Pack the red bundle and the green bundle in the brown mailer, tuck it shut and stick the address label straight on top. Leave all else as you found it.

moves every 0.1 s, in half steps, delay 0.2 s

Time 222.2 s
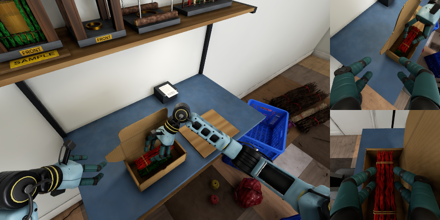C547 R487654332447576463443500582035t519475631i519525631m481528631r481472631e579639316 L441625305526580554594492466057t519537631i519463631m481463631r481537631e442625215

R502570499
R503572498m500477493r500523493
R503562498e501522486
R503548498t500493500i500507500m500483495r500517495
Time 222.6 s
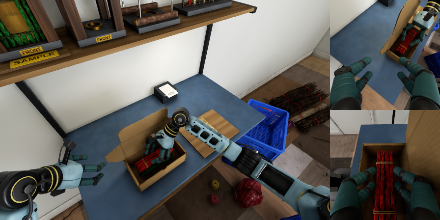C547 R487663332447576463443500582035t519475631i519525631m481528631r481472631e580642314 L441625305526580554594492466057t519537631i519463631m481463631r481537631e442625215

R502528499t500487500i500513500m500491497r500510497
Rm500493497r500508497
Rt500492500m500494497r500506497
R503500498i500504500m500496498r500504498
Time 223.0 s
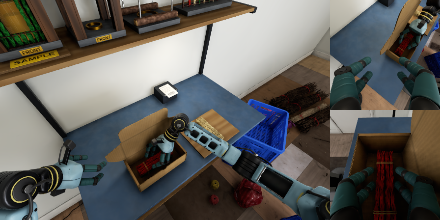C547 R487669332447576463443500582054t519464631i519535631m481529631r481471631e580644313 L441625305526580554594492466057t519537631i519463631m481463631r481537631e442625215

Rm500497499r500502499
Rm500499499r500501499
Rm500501500r500499500
R502498499m500502500r500498500
Rm500504501r500496501
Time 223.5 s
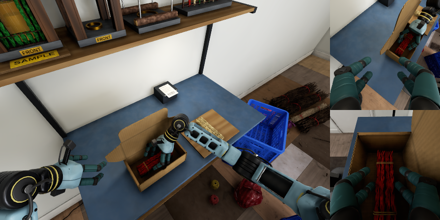C547 R488670332447576463443500582061t519461631i519538631m481530630r481470630e581645313 L441625305526580554594492466057t519537631i519463631m481463631r481537631e442625215

Rm500505501r500494501
Rm500507501r500493501
hold
hold
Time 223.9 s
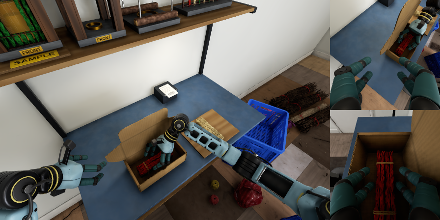C547 R488669332447576463443500582061t519461631i519538631m481534631r481466631e580645313 L441625305526580554594492466057t519537631i519463631m481463631r481537631e442625215

Rm500502500r500498500
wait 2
R501464497 L511504524
R503430498t500501500i500499500m500499500r500501500 L518510547
R517404502500506500500t500504500i500493500m500493500r500507500 L525516568
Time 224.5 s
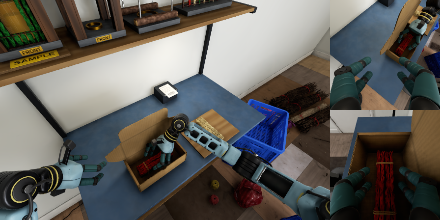C547 R488669332447576463443500582061t519461631i519538631m481538631r481462631e580644313 L441625305526580554594492466057t519537631i519463631m481463631r481537631e442625216

R536402507499512498500t500501500i500499500m500499500r500501500 L527516572
R561408514498520497500t500501500e535490517 L522512554
R583416520497528495500 L515504531501500502500
R593422525497532495500
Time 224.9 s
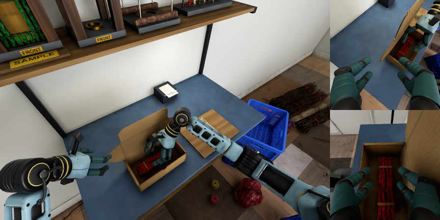C547 R490656333446577465446500584056t519463631i519535631m481535631r481465631e583641316 L444627315526581553594492466057t519537631i519463631m481463631r481537631e445624224

R596424531497534495500
R589430539497534495500
R582436550497534495500
R568442567497534495500e544460525
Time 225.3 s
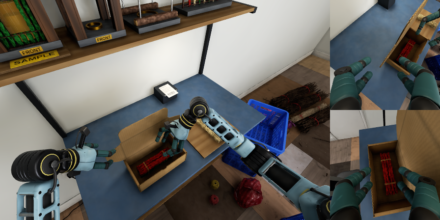C547 R504643337443578474461502592057t519463631i519537631m481537631r481463631e593640319 L446628318526580553594493466057t519537631i519463631m481463631r481537631e446623225

R556448581496532493500
R543454595497532495500
R531460607497532495500
R523464613499532494500
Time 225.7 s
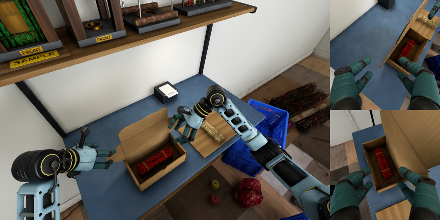C547 R515634348441579483479505598057t519463631i519537631m481537631r481463631e599634323 L446628318526580554594493466057t519537631i519463631m481463631r481537631e446623225

R521466613500530496500
R514476582501522497500
hold
R504494516502506499500
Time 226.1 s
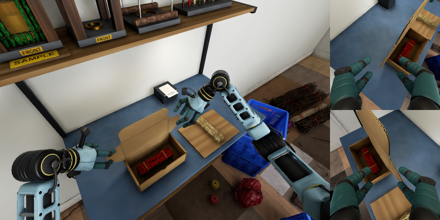C547 R519628366441580491495507600058t519463631i519537631m481537631r481463631e597625326 L445628318526580554594493466057t519537631i519463631m481463631r481537631e446623225

hold
hold
hold
R489514493 L509514508
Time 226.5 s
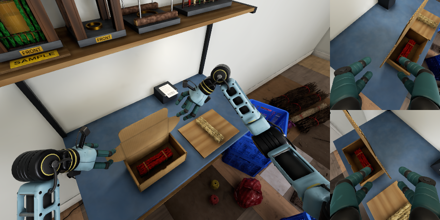C547 R519627370441581494499507600058t519463631i519537631m481537631r481463631e596624326 L445628318526580554594493466057t519537631i519463631m481463631r481537631e446623225

R476528486 L519528517
R467540482 L528540525
R461544481 L530544529
R461544481 L533546530
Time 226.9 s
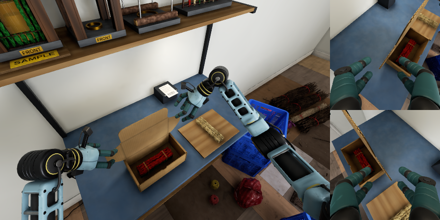C547 R517631369441581494500507600058t519463631i519537631m481537631r481463631e596626326 L447631320526580553594493466057t519537631i519463631m481463631r481537631e447625226

R463544480500504500500t500501500i500499500m500499500r500501500 L529542527500498500500t500499500i500501500m500501500r500499500
R476530482500516500500t500504500i500493500m500493500r500507500 L524530518500484500500t500496499i500507499m500507499r500493499e515524505
R487516485501530502500t500505500i500495500m500495500r500505500 L517516506500470500500t500495500i500505500m500505500r500495500e508522498
R497506490501542502500i500495500m500495500r500505500 L511506499501458502500t500496500i500505500m500505500r500495500e504522491
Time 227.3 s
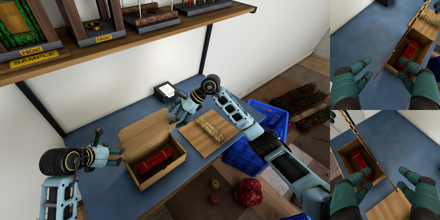C547 R511638366441581495502507600055t519464631i519536631m481536631r481464631e594629324 L452638325525581554594492468055t519536631i519464631m481464631r481536631e449627228

R502500492500548500500t500504500i500497500m500497500r500504500e510524490 L506500494500452500500t500496500i500503500m500503500r500497500e502518492
R505498493496548498500i500494499m500494499r500505499 L505498493495452496500i500505500m500505500r500495500
R506498490493546495500t500507499i500489498m500489498r500511498 L506498490492454491500t500494498i500510498m500511498r500490498
R506498487489544493500t500510498i500484497m500484497r500515497 L507498489490456487500t500491498i500515497m500516497r500485497
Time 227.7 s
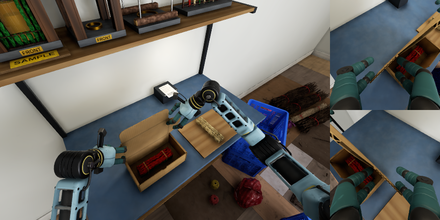C547 R510639365442581509526507596045t519469631i519530631m481531631r481470631e596633323 L453639325511581558599492491045t519531631i519470631m481469631r481530631e449631226

R507498484486544492500t500511498i500486497m500485497r500514497 L511498487489456485500t500490498i500514497r500486497
R508498482484544493500t500512497i500487496m500484496r500514496 L513496486488458484500t500489498i500513497m500515496r500487497
R507498480484544493500t500510498i500490497m500484496r500511497 L515496487490458483500t500489498i500510497m500514496r500490497
R504498479485542495500t500509498i500492498m500486496r500508498 L516498488492458482500t500490498i500508498m500513497r500492498
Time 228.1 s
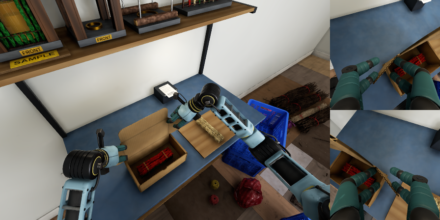C547 R511639364449584517548512587021t518478629i519515628m481520630r481485628e596634323 L454639324504584555598485516022t519523629i519484628m481479630r481516628e450631227

R501498478485542495500t500509499i500494499m500488497r500506499 L519498489492458482500t500491498i500506499m500512497r500494499
R500498477484542496500t500509498i500495499 L520498491494458481500t500493499i500503500m500509498r500497500
R499498478482542497500t500510498i500496500m500491497r500504500 L524498493494460478500t500495500i500498502m500504500r500502502
R497500479480536498500i500496500m500490497r500504500 L526498497495470475500t500497501i500495503m500501501r500505503
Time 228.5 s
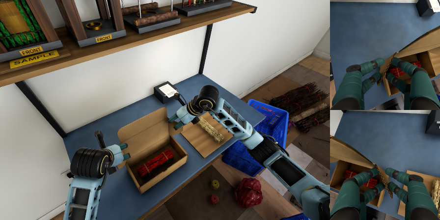C547 R512639361455587521565516574010t518482629i519507626m481513629r481493626e594634322 L456639322501586552591478535011t519520629i519492626m481485629r481508626e451631228

R495500480478528499500t500510498e483490503 L528498500494484473500t500498500i500493503m500499501r500507503
R495502482477520500500i500497499m500489496r500503499e484488504 L525498504494496473500t500499500i500493502m500499500r500507502
R493502483477514500500t500508498i500497499m500488496r500505498e486488503 L525498507496502472500t500501500i500494502r500506502
R492502486478508501500i500496499m500487496r500506498e486488503 L523498508497506474500i500495501r500505501
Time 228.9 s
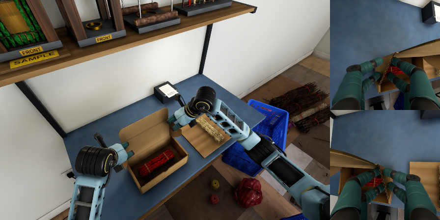C547 R511639358460590518579523557000t519488629i519504626m481512629r481495627e591633323 L461638322506587549580467549016t519518630i519487629m481482631r481513629e453632231

R493502488479502500500e488488502 L517498506498506476500t500503501i500493502m500497501r500507502
R492504491482498501500i500495498r500508496e489490501 L512498505499506478500t500503501
R493504492t500504499m500489495r500509495 L508500502i500496501m500497501r500504501
Lm500499500e509504508
